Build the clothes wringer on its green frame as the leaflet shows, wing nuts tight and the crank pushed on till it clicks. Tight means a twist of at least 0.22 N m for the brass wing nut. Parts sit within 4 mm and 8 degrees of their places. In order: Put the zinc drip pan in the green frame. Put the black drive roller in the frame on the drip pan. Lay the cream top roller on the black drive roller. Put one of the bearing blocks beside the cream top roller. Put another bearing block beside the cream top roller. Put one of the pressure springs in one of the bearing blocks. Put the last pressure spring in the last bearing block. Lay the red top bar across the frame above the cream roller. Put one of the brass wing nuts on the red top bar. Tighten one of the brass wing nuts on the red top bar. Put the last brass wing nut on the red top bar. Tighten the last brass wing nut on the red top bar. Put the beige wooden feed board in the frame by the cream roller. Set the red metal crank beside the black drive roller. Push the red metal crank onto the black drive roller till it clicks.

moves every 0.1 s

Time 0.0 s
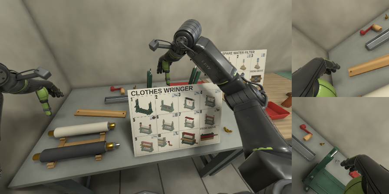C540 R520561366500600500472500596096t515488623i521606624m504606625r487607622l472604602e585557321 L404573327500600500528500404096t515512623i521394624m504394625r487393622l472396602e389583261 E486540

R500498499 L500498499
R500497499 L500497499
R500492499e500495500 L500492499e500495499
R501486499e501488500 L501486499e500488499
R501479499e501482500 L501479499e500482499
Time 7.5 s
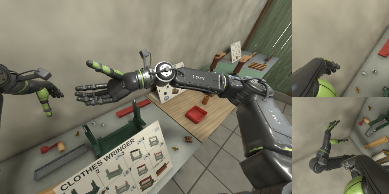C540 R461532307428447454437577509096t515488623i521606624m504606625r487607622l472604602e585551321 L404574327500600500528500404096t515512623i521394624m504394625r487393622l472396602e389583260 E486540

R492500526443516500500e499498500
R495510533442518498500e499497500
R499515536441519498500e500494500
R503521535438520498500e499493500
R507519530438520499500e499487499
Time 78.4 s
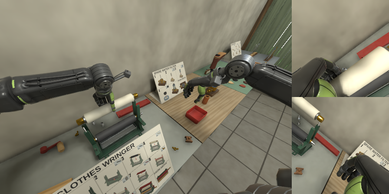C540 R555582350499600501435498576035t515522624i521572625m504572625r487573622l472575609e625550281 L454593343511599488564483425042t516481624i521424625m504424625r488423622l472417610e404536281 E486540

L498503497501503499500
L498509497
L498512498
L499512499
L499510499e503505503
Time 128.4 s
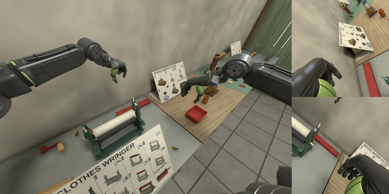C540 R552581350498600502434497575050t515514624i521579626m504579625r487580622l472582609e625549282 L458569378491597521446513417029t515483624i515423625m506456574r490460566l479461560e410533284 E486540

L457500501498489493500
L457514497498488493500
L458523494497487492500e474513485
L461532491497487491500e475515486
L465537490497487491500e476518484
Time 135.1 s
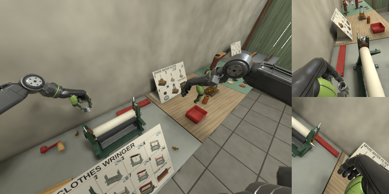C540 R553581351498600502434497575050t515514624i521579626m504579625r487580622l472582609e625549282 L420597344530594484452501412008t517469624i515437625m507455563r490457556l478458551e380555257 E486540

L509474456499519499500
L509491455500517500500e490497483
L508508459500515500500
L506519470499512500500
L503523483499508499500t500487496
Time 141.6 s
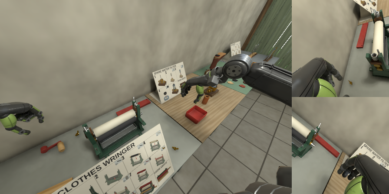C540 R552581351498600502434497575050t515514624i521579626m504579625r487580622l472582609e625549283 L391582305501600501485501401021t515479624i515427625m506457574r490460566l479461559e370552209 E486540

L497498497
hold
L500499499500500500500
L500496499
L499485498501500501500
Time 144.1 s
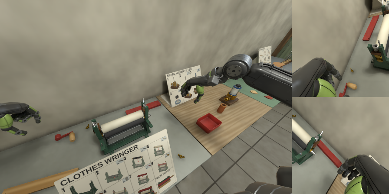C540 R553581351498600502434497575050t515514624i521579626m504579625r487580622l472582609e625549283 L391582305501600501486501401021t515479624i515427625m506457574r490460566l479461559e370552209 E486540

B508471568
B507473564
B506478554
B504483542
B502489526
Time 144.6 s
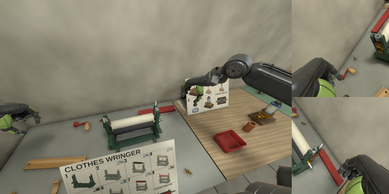C540 R552581351498600502434497575050t515514624i521579626m504579625r487580622l472582609e624549283 L390582304501600501486501401021t515479624i515427625m506457574r490460566l479461559e369552208 E486540

hold
hold
hold
hold
hold
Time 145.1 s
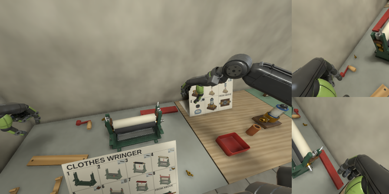C540 R553581351498600502434497575050t515514624i521579626m504579625r487580622l472582609e625549283 L391582304501600501486501401021t515479624i515427625m506457574r490460566l479461559e370552209 E486540

hold
hold
hold
hold
R499500500t500499500i500501500m500501500r500501500l500501500
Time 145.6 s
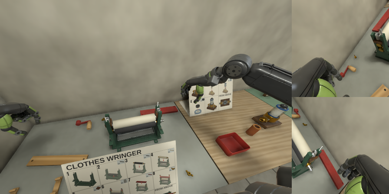C540 R552581351498600502434497575050t515514624i521579626m504579625r487580622l472582609e625549283 L391582304501600501486501401021t515479624i515427625m506457574r490460566l479461559e370552209 E486540

R494511510499500500500t500487500i500513500m500513500r500513500l500512498
R489523521t500484500i500516500m500516500r500516500l500515497
R484531530498503500500
R481534534499507500500l500504499
R480535536499511499500
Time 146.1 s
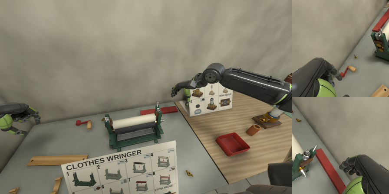C540 R544596365498600499440500580082t515498624i521595626m504595625r487596622l472597606e618548294 L391582304501600501486501401021t515479624i515427625m506457574r490460566l479461559e370552209 E486540

R480535536500513500500
R481535537500515500500e470501534
R482536536500516500500e468505533
R482536536501517500500e466511531
R483538535502516500500e464515529
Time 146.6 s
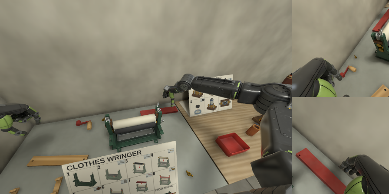C540 R534614382498600497461502592082t515498624i521595626m504595625r487596622l472596606e602551312 L391582304501600501486501401021t515479624i515427625m506457574r490460566l479461559e370552208 E486540

R484540533502515499500e461518526
R485540531502513500500e460521523
R486543528503508500500e460525519 Le501500501
R488543525503504500500
R492541517502502499500
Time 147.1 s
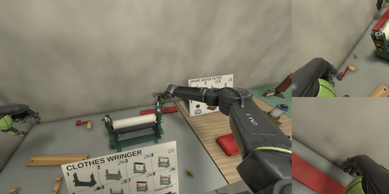C540 R525640399498600499479501598082t515498624i521595626m504595625r487596622l472596606e581562322 L391582304501600500486501401021t515479624i515427625m506457574r490460566l479461559e370552208 E486540

R495529510503501500500
R499516504
hold
hold
hold
hold
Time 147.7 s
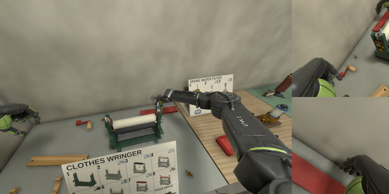C540 R524646402498600501479498598082t515498624i521595626m504595625r487596622l472596606e576568323 L391582304501600501486501401021t515479624i515427625m506457574r490460566l479461559e370552208 E486540

hold
hold
R502499500
hold
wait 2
R500510498
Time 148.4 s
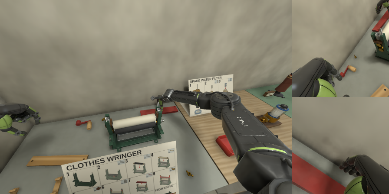C540 R524646402498600501480498598082t515498624i521595626m504595625r487596622l472596606e576568323 L391582304501600501486501401021t515479624i515427625m506457574r490460566l479461559e370552208 E486540

R500521498500499500500
R500526498
R500524499501499501500
R501520499
R501514499
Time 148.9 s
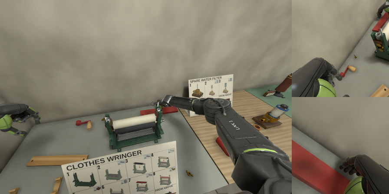C540 R524659402497600502478498598082t515498624i521595626m504595625r487596622l472596606e571576322 L391582304501600501486501401021t515479624i515427625m506457574r490460566l479461559e370552208 E486540

R501507499
hold
hold
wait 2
Rt500506500i500496500m500495500r501496500l500496502
hold
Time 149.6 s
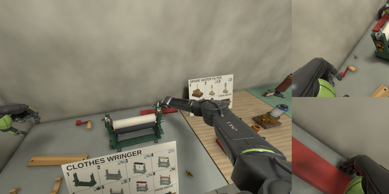C540 R524661402497600502478498598080t515499624i521594626m504594625r487595622l472596607e570577322 L391582304501600501486501401021t515479624i515427625m506457574r490460566l479461559e370552208 E486540

Ri500496500m500495500r500496500
Rt500505500i500496500m500495500r500496500l500496501
Rt500505500i500496500m500495500r500496500l500492501
Rt500505500i500496500m500495500r500496500
Rt500505500i500496500m500495500r500496500l500494500
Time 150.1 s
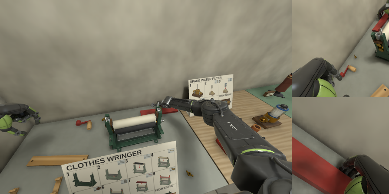C540 R524661402497600502478498598065t515507624i521588626m504587625r488589622l473586609e570577322 L391582304501600501486501401021t515479624i515427625m506457574r490460566l479461559e370552208 E486540

Rt500505500i500496500m500495500r500496500l500495500
Rt500505500i500496500m500495500r500496500l500494500
Rt500504500i500496500m500495500r500495500l500494500
Rt500499500i500495500m500501500r500495500l500494500
Ri500495500m500501500r500495500l500494500
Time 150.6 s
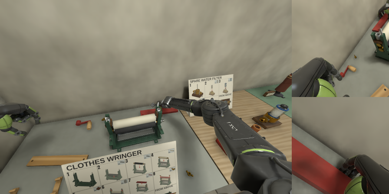C540 R524661402497600502478497598056t515511624i521582626m504582626r488582622l473576609e570577322 L391582304501600501486501401021t515479624i515427625m506457574r490460566l479461559e370552208 E486540

Rt501519498i500492499m500495499r500498499l500502500
Rt503539491i500484498m500489498r500496499
Rt505552481i499476494m500485496r500494499
Rt505549482i499475495l500502500
Rt505550481i499472494m500483496l500498500
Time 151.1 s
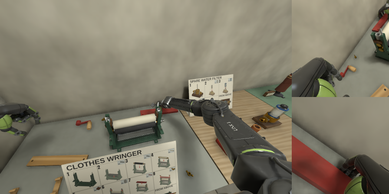C540 R524661402497600502478498598051t515515624i520581625m504581625r487581622l473578609e570577322 L391582304501600501486501401021t515479624i515427625m506457574r490460566l479461559e370552208 E486540

Ri500471493m501482496
Rr501492499
R501497499
R501488499e501492503
R500476498
R497463495
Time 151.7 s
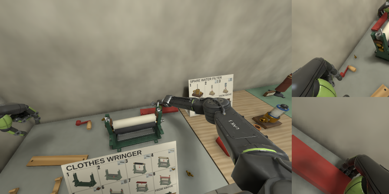C540 R524657402497600502478498598051t517515625i521581625m504581625r488581622l473576609e572574322 L391582304501600501486501401021t515479624i515427625m506457574r490460566l479461559e370552208 E486540

R494455491
R491450489t502550480m500483496
R489449486499501501500e513473500
R487449484e511473499
R485450482e507475499 Le501499501
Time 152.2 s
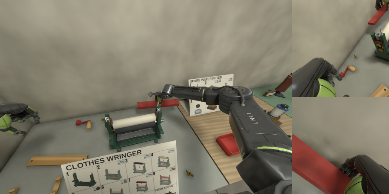C540 R520634396496600502479497598051t517515625i521581625m504581625r488580622l473576609e581559322 L391581304501600501486501401021t515479624i515427625m506457574r490460566l479461559e370552208 E486540

R484450481e506476499
R483451480499499500500e503479499
R483454478e501480499
R482454476t501550481e499477499
R481456474499499500500
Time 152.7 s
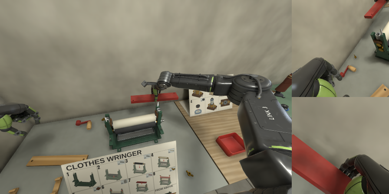C540 R511610385497600501478498598051t517515625i521581625m504581625r488580622l473576609e584547321 L391582304501600501486501401021t515479624i515427625m506457574r490460566l479461559e370552208 E486540

R479456473
R477460471500499500500
R476463469500499500500
R474468466499498500500
R472473463e484482502
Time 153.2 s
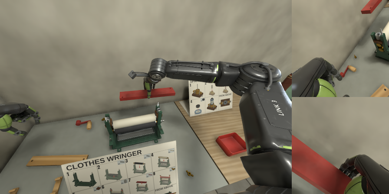C540 R498588368497600501476498597051t516515625i521581625m504581625r488581622l473576609e580537321 L391582304501600501486501401021t515479624i515427625m506457574r490460566l479461559e370552208 E486540

R471481461500499500500e480483503
R471488461500499499500t501550480e477488504
R473499464e476494505
R477508469
R484514479500499500500
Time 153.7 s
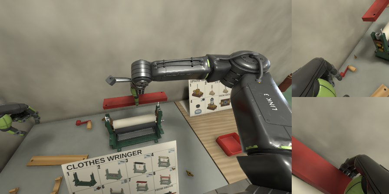C540 R484585348498600501475499597051t514515624i521581625m504581625r488581622l473576609e569532323 L391582304501600501486501401021t515479624i515427625m506457574r490460566l479461559e370552209 E486540

R492516487
R498510494
hold
hold
hold
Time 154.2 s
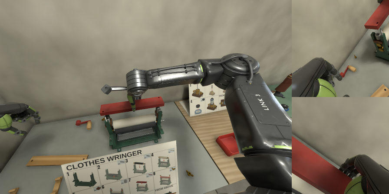C540 R482590345498600501474499597051t514515624i521581625m504581625r488581622l473576609e566534324 L391582304501600501486501401021t515479624i515427625m506457574r490460566l479461559e370552209 E486540

R501499498500499500500
R502500498500497500500
hold
R502499499
R502503499
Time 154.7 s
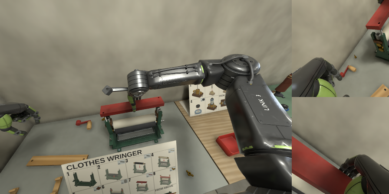C540 R482591344498600501472499596051t514515624i521581625m504581625r488581622l473576609e567534324 L391582304501600501486501401021t515479624i515427625m506457574r490460566l479461559e370552209 E486540

R501506499
R501508499
R501508499
R502508499
R502508499
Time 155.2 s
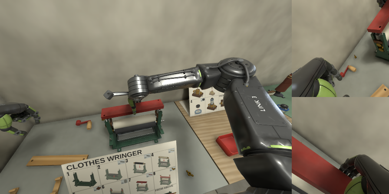C540 R482596344498600500472499596051t514515624i521581625m504581625r488581622l473576609e567537325 L391582304501600501486501401021t515479624i515427625m506457574r490460566l479461559e370552209 E486540

R502508499
R501508499e498502501
R501508499
R501507499
R502504499
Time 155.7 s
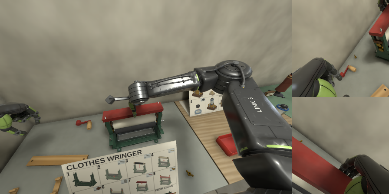C540 R482602344498600500472499596051t514515624i521581625m504581625r488581622l473576609e566539325 L391582304501600501486501401021t515479624i515427625m506457574r490460566l479461559e370552209 E486540

hold
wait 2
R501498499t501527494i500485498m501491498r500496500
Rt499500500i500499500m500499500r500499500
Rt500498500i500502500m500502500r500502500l500502500
Rt500497500i500504500m500504500r500504500l500505500
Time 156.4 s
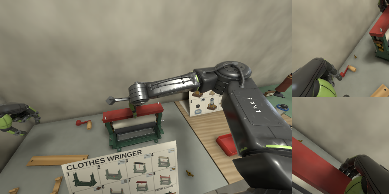C540 R482602344498600500472499596055t514512625i521582625m504582626r487582622l473576609e566540325 L391582304501600501486501401021t515479624i515427625m506457574r490460566l479461559e370552209 E486540

Rt500489499i500511500m500511500r500511500l500512500
Rt501484499i500515500m500515500r500514500l500515499
Rt501489500i500508500m500508500r500507500
Rt501498500i500500499m500500499r500501500
R501495499i500497500m500497500l500502499
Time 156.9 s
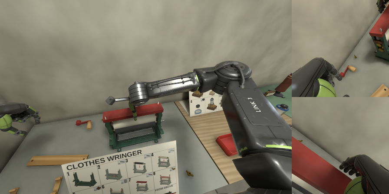C540 R482602344498600500472499596081t515498624i521594625m504594625r487594622l472593608e566540325 L391582304501600501486501401021t515479624i515427625m506457574r490460566l479461559e370552209 E486540

R501488499t500503500
R501482499
R502481499
R502485500l500499501
hold
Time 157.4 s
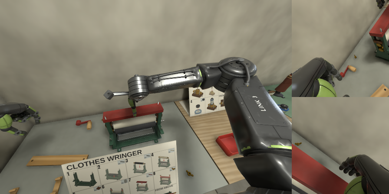C540 R482595344498600501472499596077t515501624i521593626m504593626r487593622l472594607e567536325 L391582304501600501486501401021t515479624i515427625m506457574r490460566l479461559e370552209 E486540

Rl500500501
hold
hold
Rm500499500
Rt500497500i499504500m500487497r500493499l500499500
Rt500493500i497508499m501464482r500470491l502482503
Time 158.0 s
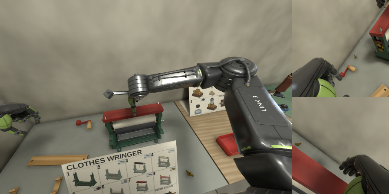C540 R482595344498600500472499596075t515499624i520595626m504584624r487588621l473590609e567536324 L391582304501600501486501401021t515479624i515427625m506457574r490460566l479461559e370552209 E486540

Rt500489499i495511498m502457463r502451469l506455490
Rt500490499i496509498m502468454r503457454l506450464
Rr502479460l502470451
Rl501494465
Rl499503486
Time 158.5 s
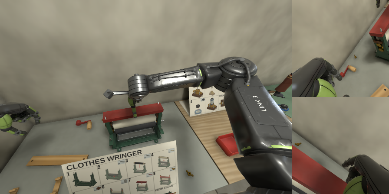C540 R482595344498600500472499596072t515488623i516606623m506544575r490540572l478538566e567536324 L391582304501600501486501401021t515479624i515427625m506457574r490460566l479461559e370552209 E486540

Rr500500498l501500497
Rr500500498l501500498
Rl501500498
Rr500500498
R502498498t500509502i500492502r500500497l500500498
R511494492500496501500t500517501i500481502
R522488485499492502500t500515501l500500499
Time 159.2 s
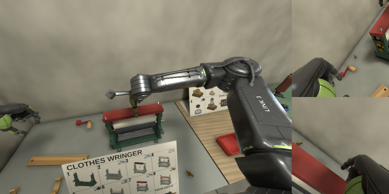C540 R485593342497600500468499595053t515500625i516592626m506544575r490540567l479539560e570536324 L391582304501600501486501401021t515479624i515427625m506457574r490460566l479461559e371552209 E486540

R531479480499488502500t500511500i500488500
R536471478500485502500t500512500i500488500e548490479
R537468478499483501500t500513500i500488500e549492475
R537468479499482501500t500511500i500489500e549500472
R536470480499481501500t500508500i500495500e547503469
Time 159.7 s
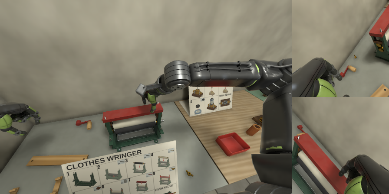C540 R503579332495600499442498581027t515517625i516575625m506544575r490540567l479539560e595533313 L391582304501600501486501401021t515479624i515427625m506457574r490460566l479461559e370552209 E486540

R536473481499481501500t500501499i500496499m500500499r500501499
R536476482499481501500t501516497i502481496m500500497r500500497l500500498
R536480482499481501500t500503499i500496499m500500499r500500499l501500500
R537484482499481501500t501519496i501484496m500500498r500500498l500500499
R537488483500481501500t499494501i498510502m500500502r500500501l500500501
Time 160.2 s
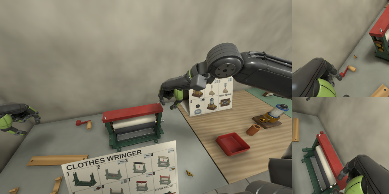C540 R522569323494600497418496557005t516531622i516560623m506544572r490540565l479539559e616539296 L391582304501600501486501401021t515479624i515427625m506457574r490460566l479461559e370552209 E486540

R537494483500481501500
R536500483499481500500
R535506483499481500500
R532512483500481500500
R529518484500481500500
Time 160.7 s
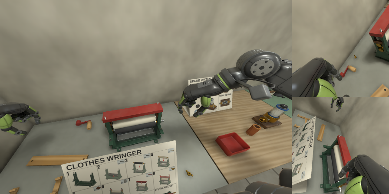C540 R541572315494600497403495526022t515521624i515572625m506544574r490540566l478539559e627549279 L391582305501600501486501401021t515479624i515427625m506457574r490460566l479461559e370552209 E486540

R527522484500481500500
R524526485500481500500
R521529486500481500500
R517532487500481500500
R515534487500481500500
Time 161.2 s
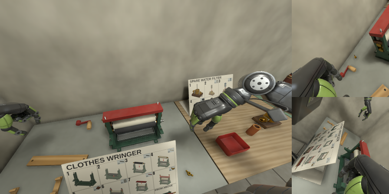C540 R552588308496600495401495491022t515521624i515572625m506544574r490540566l478539559e631555267 L391582305501600501486501401021t515479624i515427625m506457574r490460566l479461559e370552209 E486540

R512535487501481500500
R511537488501482500500
R509538488501482500500
R507539487501481500500
R505541487501481500500
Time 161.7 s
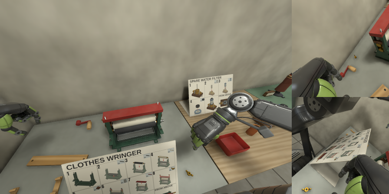C540 R557610302497600496410496457022t515521624i515572625m506544574r490540566l478539559e631555266 L391582305501600501486501401021t515479624i515427625m506457574r490460566l479461559e370552209 E486540

R504543487501482500500
R502545487502482499500
R501547487502482500500
R499548486502482500500
R497548486502483500500e490506531
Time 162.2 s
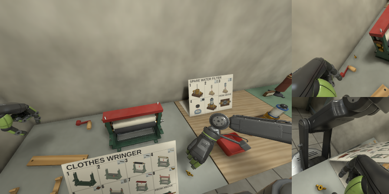C540 R557636296499600498429498430022t515521624i515572625m506544574r490540566l478539559e628556276 L391582305501600501486501401021t515479624i515427625m506457574r490460566l479461559e370552209 E486540

R497541488502486500500e489506529
R497530491502490500500e489506523
R498516494501495500500
R500504497
hold
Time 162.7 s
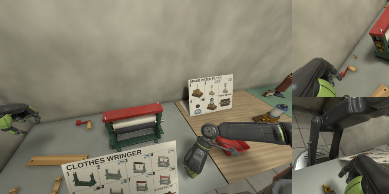C540 R557647292499600499438499421022t515521624i515572625m506544574r490540566l478539559e624558285 L391582304501600501486501401021t515479624i515427625m506457574r490460566l479461559e370552209 E486540

R501498499500500500500
R500500500
R500507500
R501516500501500500500
R501521500
